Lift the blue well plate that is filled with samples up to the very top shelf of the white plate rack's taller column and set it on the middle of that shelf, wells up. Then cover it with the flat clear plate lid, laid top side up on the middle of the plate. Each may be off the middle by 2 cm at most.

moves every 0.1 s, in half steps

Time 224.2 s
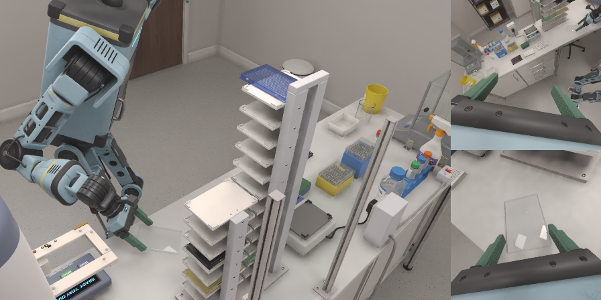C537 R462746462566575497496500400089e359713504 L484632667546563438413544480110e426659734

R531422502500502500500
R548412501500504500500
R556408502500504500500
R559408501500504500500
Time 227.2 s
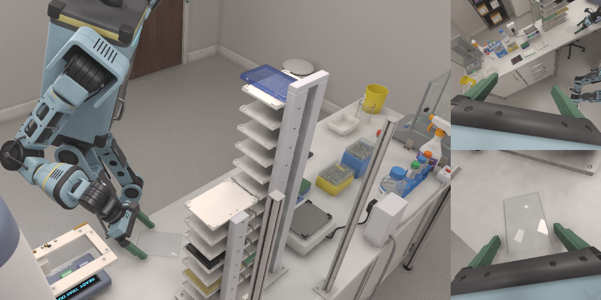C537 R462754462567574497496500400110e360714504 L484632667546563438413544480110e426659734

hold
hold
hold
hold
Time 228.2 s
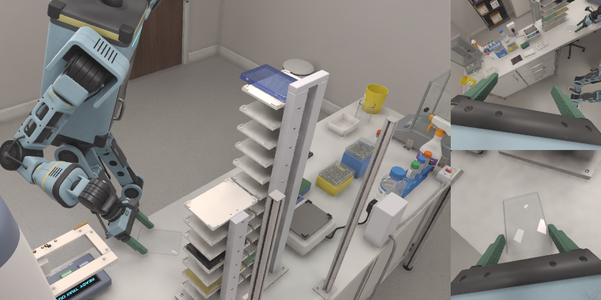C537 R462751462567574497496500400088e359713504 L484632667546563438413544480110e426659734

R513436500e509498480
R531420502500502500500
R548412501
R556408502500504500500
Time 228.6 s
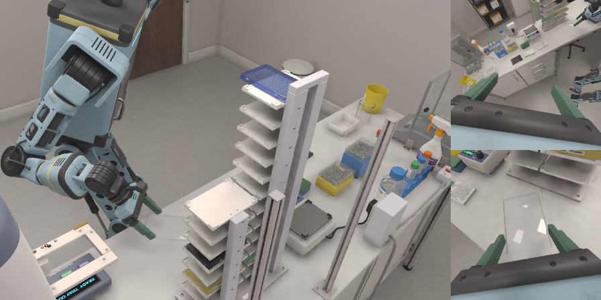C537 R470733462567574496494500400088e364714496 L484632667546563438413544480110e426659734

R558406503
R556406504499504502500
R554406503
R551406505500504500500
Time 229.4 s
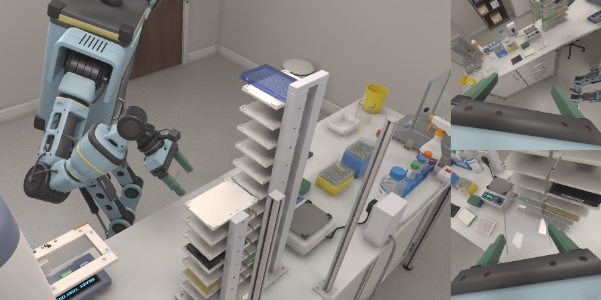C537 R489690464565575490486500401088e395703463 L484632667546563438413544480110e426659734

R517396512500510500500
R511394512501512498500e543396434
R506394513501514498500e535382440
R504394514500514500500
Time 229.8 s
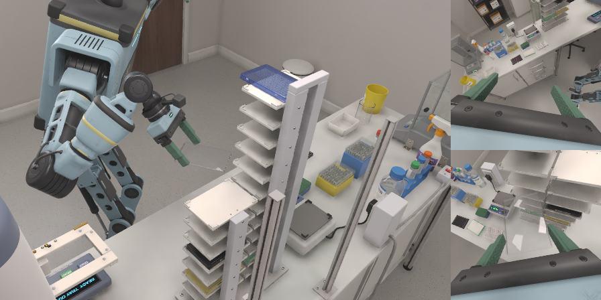C537 R491670467564575485478500403088e405682450 L484632667546563438412544480110e426659734

R504392514500514500500
R504392514500514500500
R503392516500512500500
R501392515500512500500
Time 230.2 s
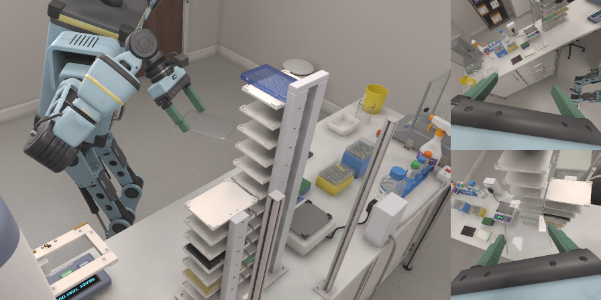C537 R491646470562575478468500405088e412654443 L484632667546563438412544480110e426659734

R502392513500514500500
R502392513500514500500
R502392513501514498500
R502392513501514498500
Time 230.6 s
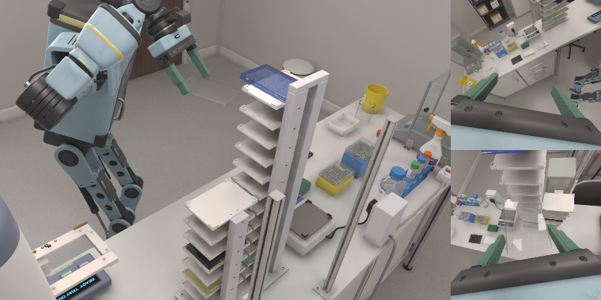C537 R491620474559575472456500410088e412627447 L484632667546563438413544480110e426659734

R502392513498514499500
R504394514498514499500
R509404510500514500500e494404555
R525430494500514500500e500424551
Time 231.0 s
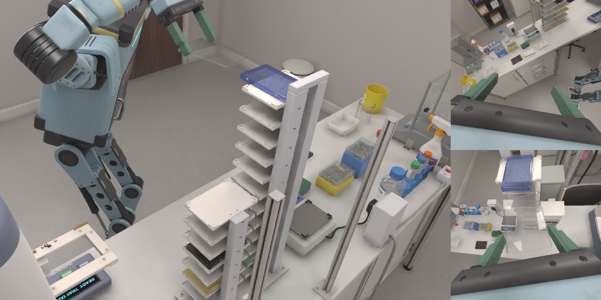C537 R492600476556576466448500414088e412604457 L484633667546563438412544480110e426659734

R543458479499514497500
R563488464499514497500
R574504455498514499500
R577510452498516499500
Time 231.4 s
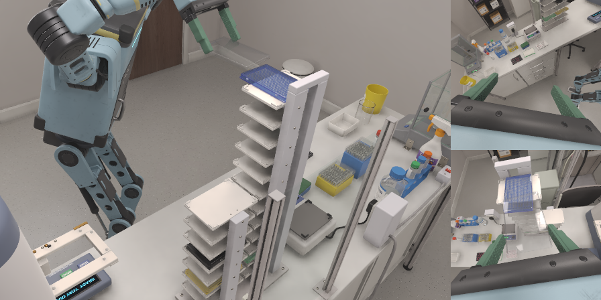C537 R507596468551576459438500421088e418596464 L484632667546563438412544480110e426659734

R577510454498516499500
R574510455498514499500e558492522
R572510457501512498500e561500518
R556508464501510498500e550502515
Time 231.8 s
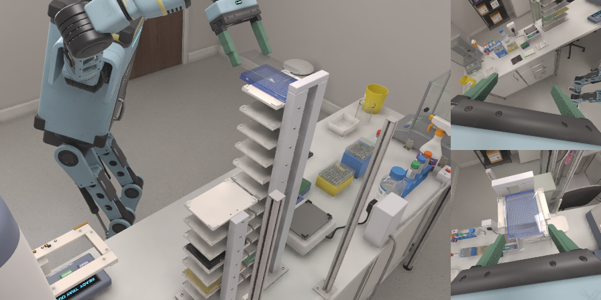C537 R521597460547576455431500428088e430594469 L484633667546563438413544480110e426659734

R537504477498508499500
R516502491
hold
R500500500
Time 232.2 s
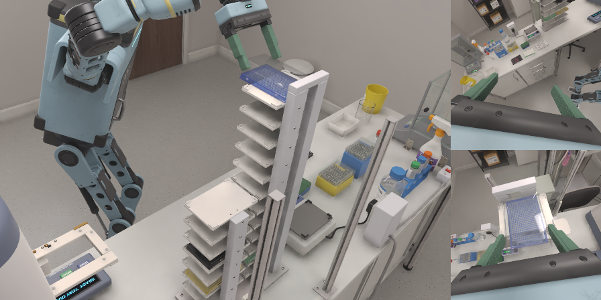C537 R526598457546575453428500430088e434594471 L484632667546563438413544480110e426659734

hold
hold
R501502498501500498500
R501504496501500496500
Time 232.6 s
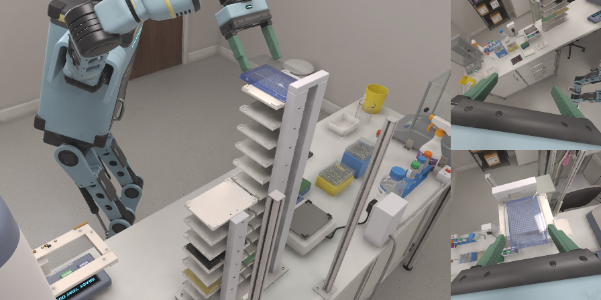C537 R526598457547575453428501430088e434594470 L484633667546563438413544480110e426659734

R500506494501498492500
R503508492501498490500
R503508492503498491500
R504506495
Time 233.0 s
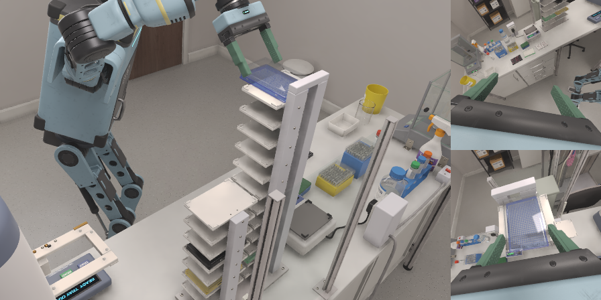C537 R526600455552572455430506429088e432596467 L484632667546563438413544480110e426659734

R503506499501500496500
R502506501
R504504499
R506502500
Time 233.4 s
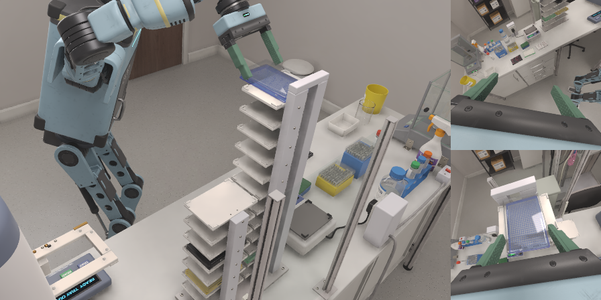C537 R527601455553572455430507429088e431597466 L484632667546563438413544480110e426659734

R506502502499500502500
R504502501499500504500
R502504501497500508500
R500506500499500510500
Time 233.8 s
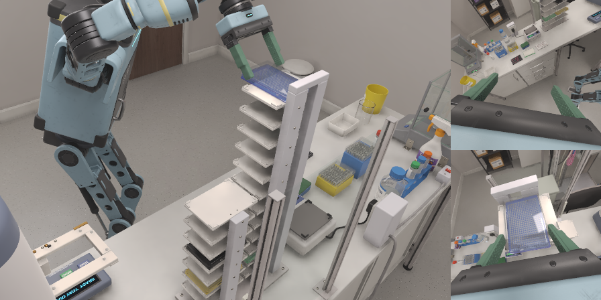C537 R528602455550574454429503429088e433596468 L484632667546563438413544480110e426659734

R500504500499500508500
R500502500
R499502497
hold
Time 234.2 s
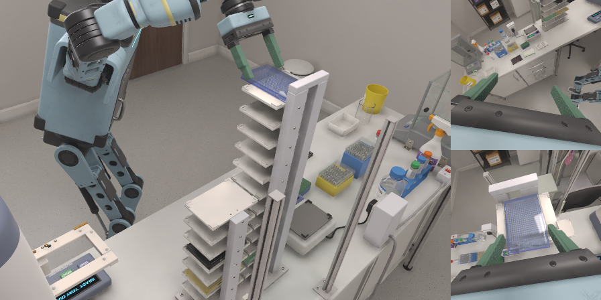C537 R528602455548575454429502429088e434596469 L484632667546563438413544480110e426659734

hold
hold
R500500500500500500512
hold
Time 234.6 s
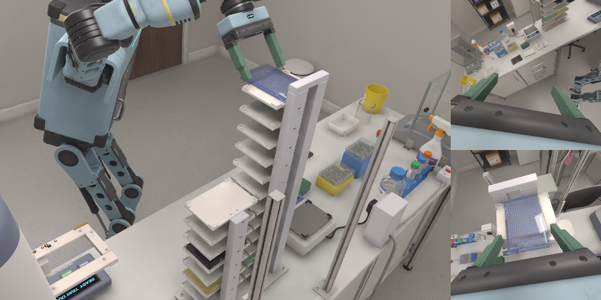C537 R528602455548575454429502429100e434596468 L484632667546563438413544480110e426659734

hold
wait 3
R494496506
R484492516500500500510
R470482532
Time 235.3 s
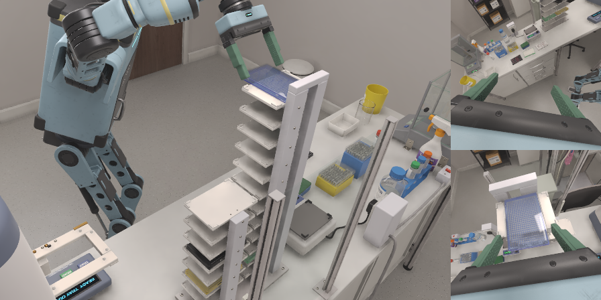C537 R526601457548575454429502429107e433596468 L484632667546563438412544480110e426659734

R458474543
R451470553
R448470554
R458476543e482490504
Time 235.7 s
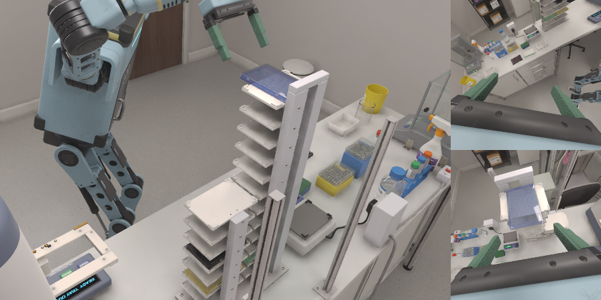C537 R516595467548574454429502429110e426592470 L484632667546563438413544480110e426659734

R471484528
R487494513
hold
hold
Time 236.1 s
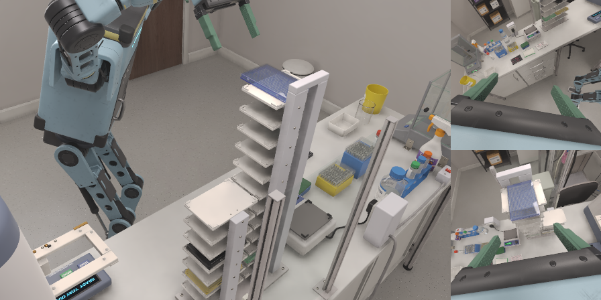C537 R512593471548575454429502429110e425591470 L484632667546563438412544480110e426659734

hold
hold
hold
hold
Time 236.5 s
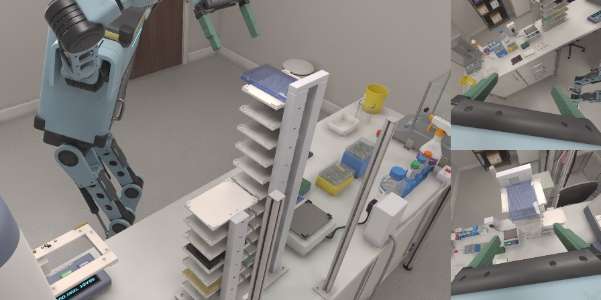C537 R512593471548575454429501429110e425591470 L484632667546563438413544480110e426659734

hold
hold
hold
hold
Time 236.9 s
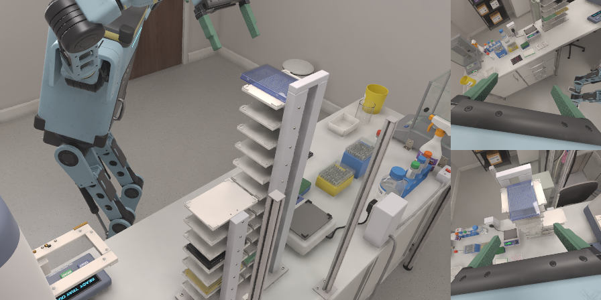C537 R512593471548575454429501429110e425591470 L484632667546563438413544480110e426659734

done
